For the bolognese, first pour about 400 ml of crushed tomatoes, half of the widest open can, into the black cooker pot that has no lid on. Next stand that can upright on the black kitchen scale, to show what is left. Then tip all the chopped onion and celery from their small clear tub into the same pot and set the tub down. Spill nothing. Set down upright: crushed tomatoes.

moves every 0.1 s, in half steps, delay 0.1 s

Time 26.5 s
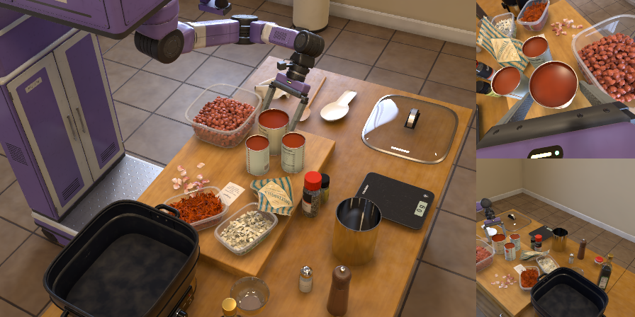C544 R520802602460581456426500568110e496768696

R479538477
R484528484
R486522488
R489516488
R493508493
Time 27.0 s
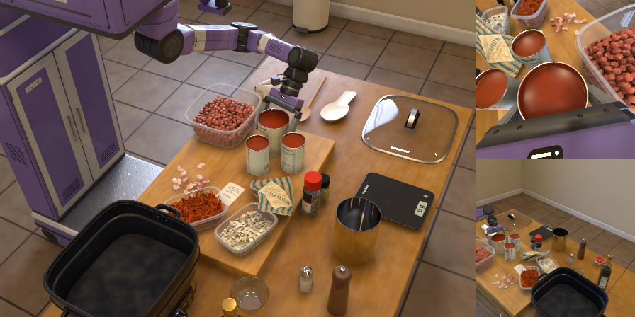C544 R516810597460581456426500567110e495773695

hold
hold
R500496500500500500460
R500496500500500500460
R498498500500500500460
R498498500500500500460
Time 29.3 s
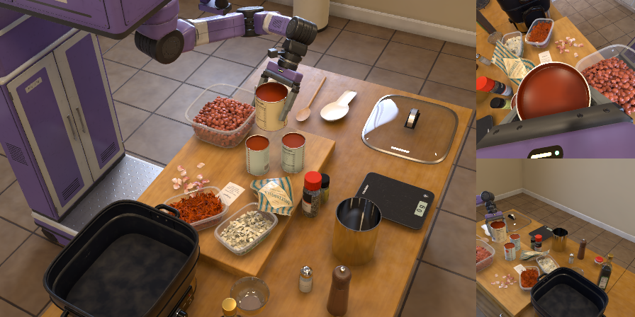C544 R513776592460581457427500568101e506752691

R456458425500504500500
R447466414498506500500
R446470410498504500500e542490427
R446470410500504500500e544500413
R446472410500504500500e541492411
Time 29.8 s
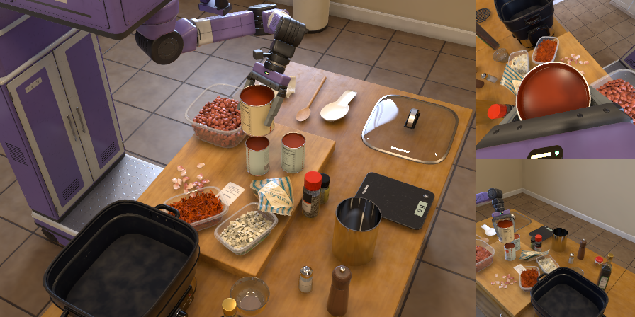C544 R500767570458581459429500571101e518747672

R446472410498504500500e532478412
R444472408498504500500e528468413
R444476408e524468410
R446480410500504500500e519472406
R446478410e513464405
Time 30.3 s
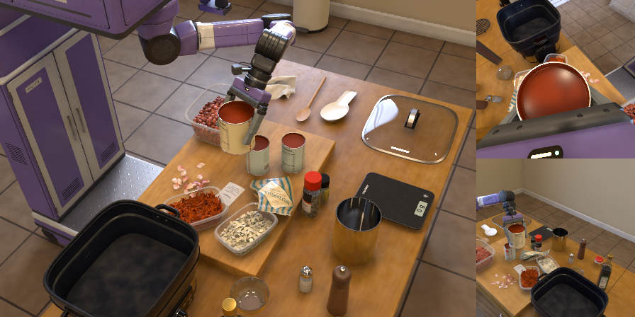C544 R485762545457581460432500573101e525740646

R446480408498504500500
R446484408498504500500
R446484408498504500500
R446484408
R446486408498502500500
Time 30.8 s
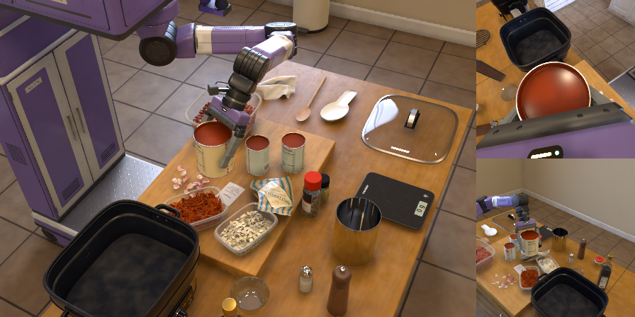C544 R469759519455581462435500576101e525732618

R446488408500504500500
R448490408500504498500
R448492408498504498500
R448492408
R448496408498502500500
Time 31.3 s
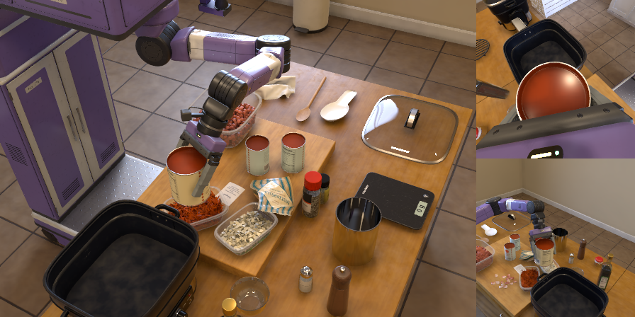C544 R454758493454581464438499579101e515727590

R448498408498504500500
R448498408498504500500
R448498410498504500500
R450498412
R458498422498502498500
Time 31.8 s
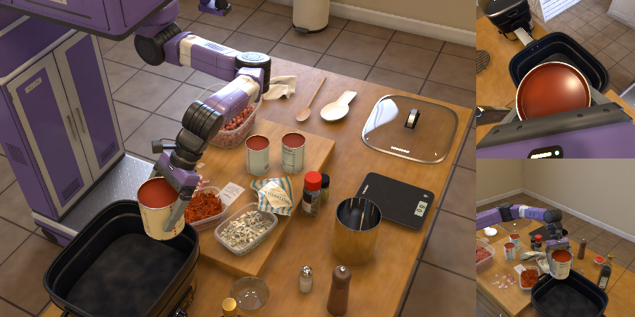C544 R440760470452581466442499581101e501726571

R468498437499502496500
R483496459499500490500
R497494477500500486500
R507490491500500486500
R510490499499500490500
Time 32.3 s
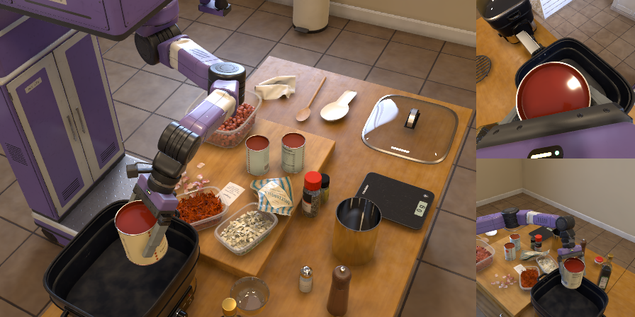C544 R432761454457584468443503582101e484722556

R506490503499500494500
hold
hold
hold
hold
R503490506
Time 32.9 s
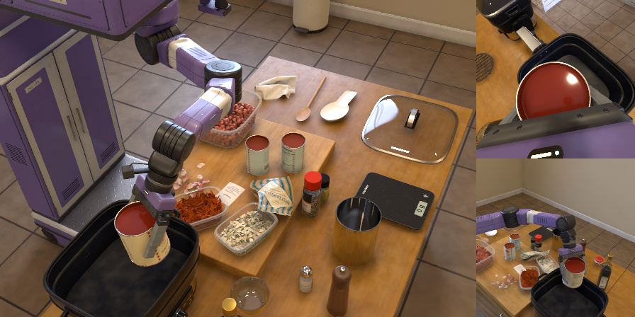C544 R433761454460586467443505582101e483722556

R505490507
hold
hold
R505492511501500496500
R510492516501500490500
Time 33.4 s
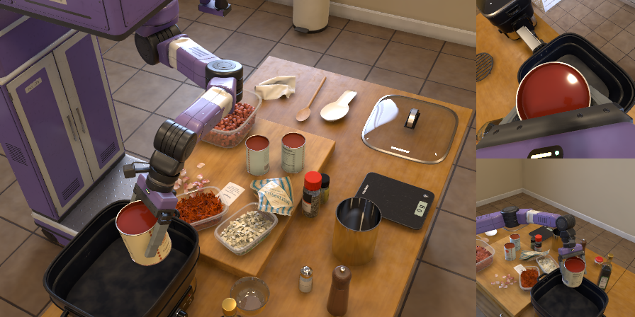C544 R434761455461586468443506582101e484721557

R512490514502500486500
R511490508502500482500
R511490506501500480500
R512492504501500478500
R512492504503500478500
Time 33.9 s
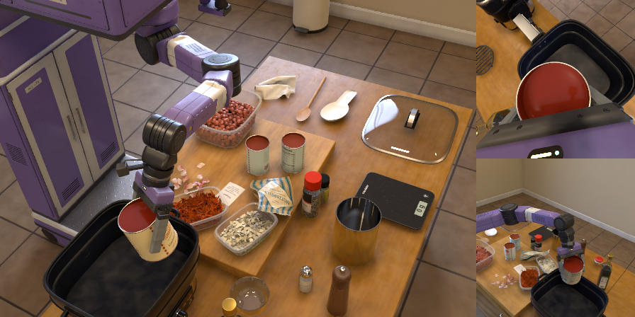C544 R437761457477592469445514582101e482715556

R510492503503500480500
R509492505501500480500
R511492506501500478500
R507494505503500478500
R508494503503500478500
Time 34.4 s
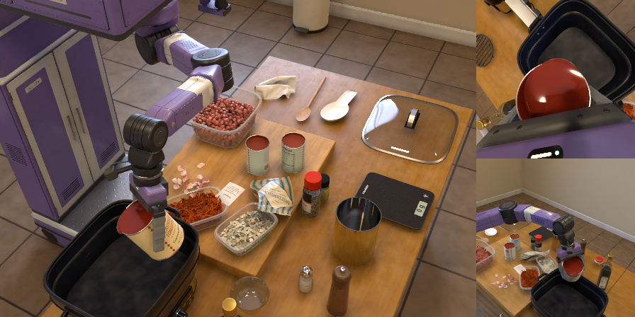C544 R440761457496596471449523583101e476710554

R508494503503500480500
R507494505501500480500
R507494505501500478500
R505496505503500478500
R506498503503500480500
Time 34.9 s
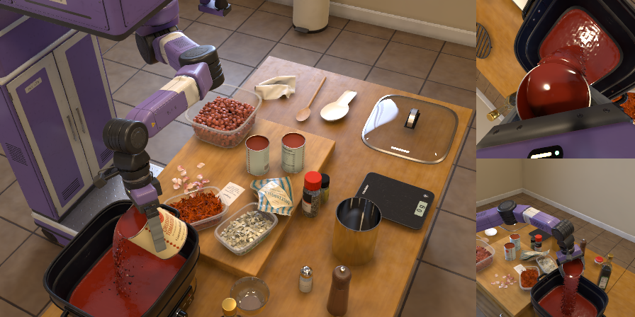C544 R442762457513595473453530583101e470707553

R504496503501500480500
R503496505501500480500
R501496504502500482500
R503496505502500482500
R501496504502500482500
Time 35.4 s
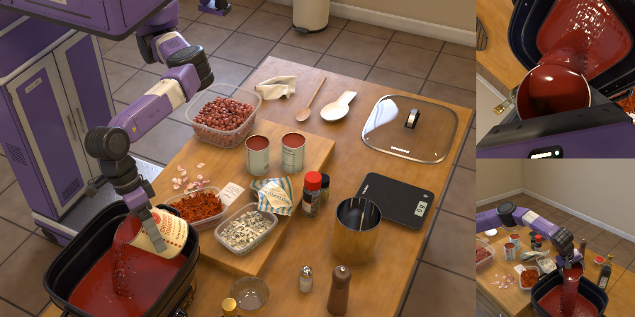C544 R443764457531592475460536584101e462706550

R502496502502500482500
R502494502502500484500
R501494504500500486500
R499494504500500488500
R499494504502500488500
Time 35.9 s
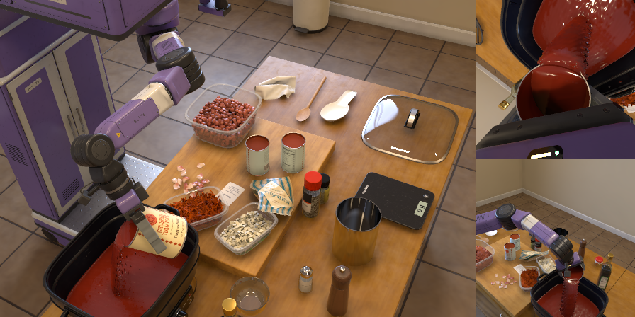C544 R444764458544587476465541584101e457706548

R500494502501500490500
R500494502501500492500
R501494504501500494500
hold
hold
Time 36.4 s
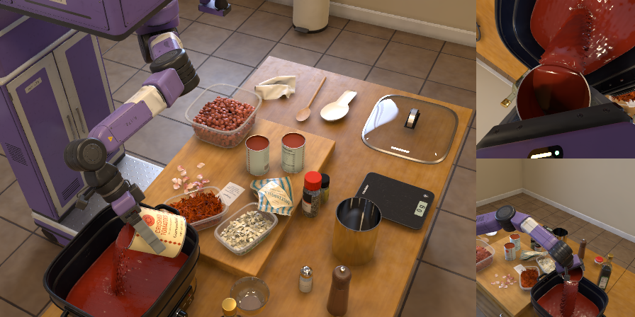C544 R444764458549584477468542585101e454706547

hold
hold
hold
hold
R498492502499500506500
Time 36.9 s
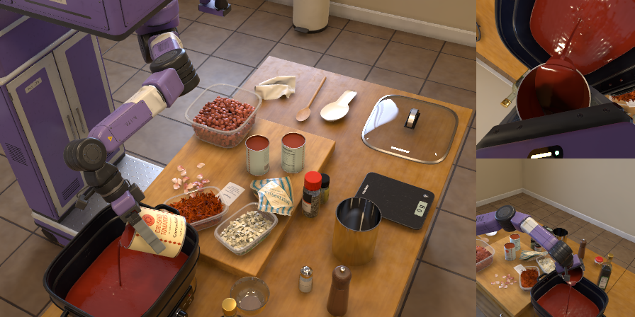C544 R444764458549584477468542585101e454706547

R498492502498500512500
R499492504497500520500
R497490504496500528500
R495488503496500532500
R494486501497500534500
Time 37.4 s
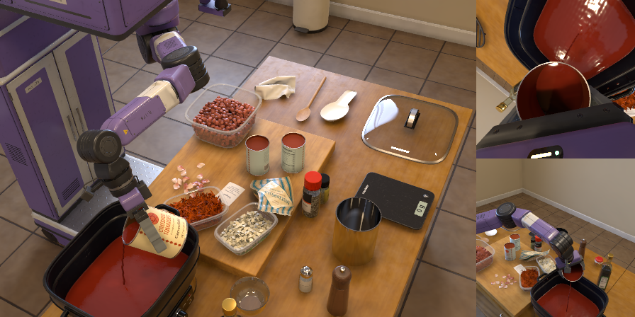C544 R443763458530592475459536584101e463706550

R492484501497500536500
R490486501495500536500
R488488500495500536500
R486488502497500534500
R484490502497500534500
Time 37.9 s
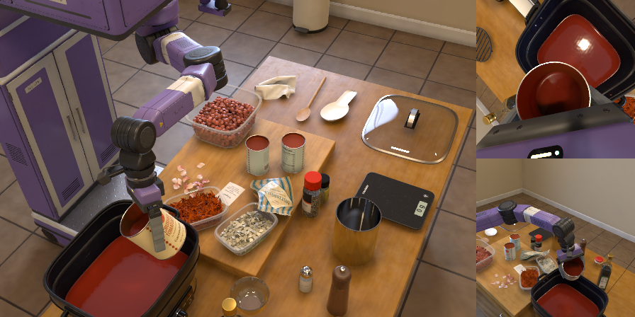C544 R440762457500596472450524583101e473709553

R484490500495500536500
R484492500495500536500
R482492502495500536500
R480492501495500534500
R482494500496500530500
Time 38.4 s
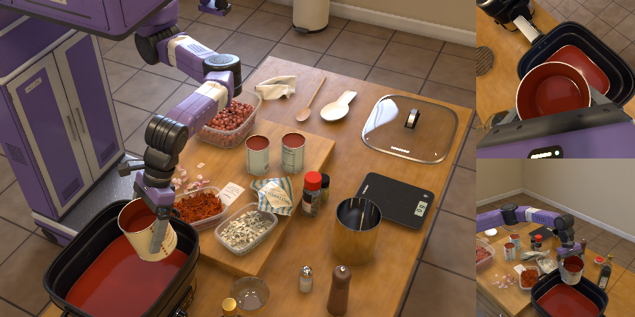C544 R435761457465588468443508582101e485719558

R484496500499500524500
R490496503500500518500
R492492503498500512500
R496494501499500506500
hold
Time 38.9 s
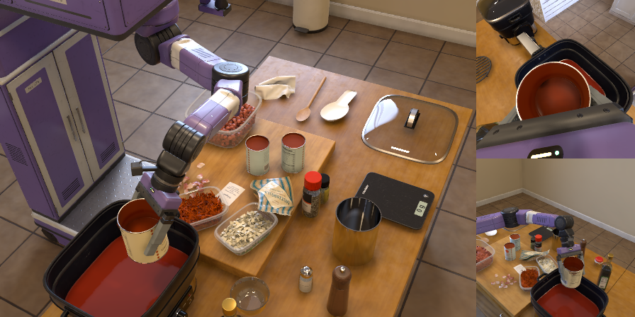C544 R432761456452581467443500582101e488725559

hold
hold
hold
hold
R497494504
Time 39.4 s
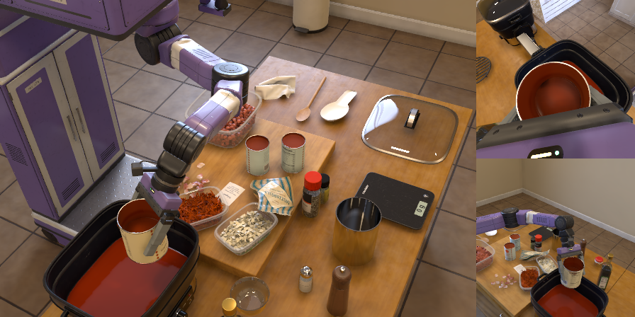C544 R432761456452581467443500582101e488725559

hold
hold
hold
R511494508498498500500
R524494513498494500500
